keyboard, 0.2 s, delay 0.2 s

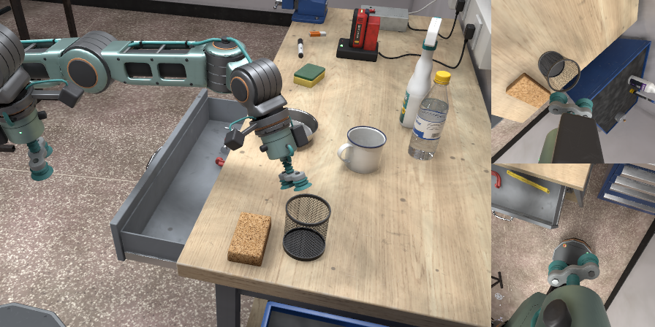R -309 441 583, 7 99 14, 30 11 -95, 40. L 93 522 629, 38 83 -41, 40 -54 -74, 40. Camera 826, 1 60 80, 100 -1 0

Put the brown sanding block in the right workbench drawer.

L> a14 f6 w2 i5 e6 j2
